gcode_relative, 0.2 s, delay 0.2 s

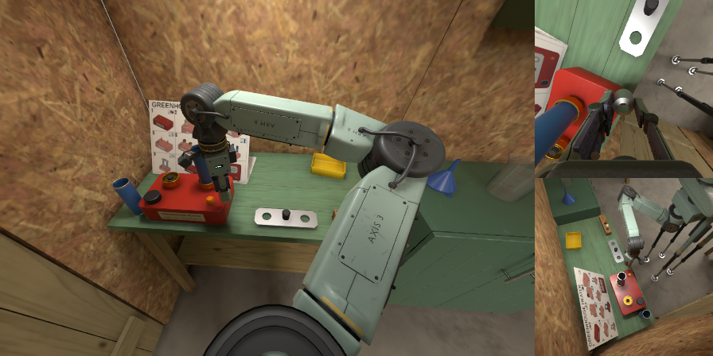R 605 164 957, 0 0 -100, -90 -44 0, 32. Base. Head 5 43. Camera 239 7 1353, 73 6 -68, 9 -100 0

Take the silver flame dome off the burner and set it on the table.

G91 G1 X1.6 Y-8.4 Z-41.4 A0.0 B0.1 C-8.6 S21.8
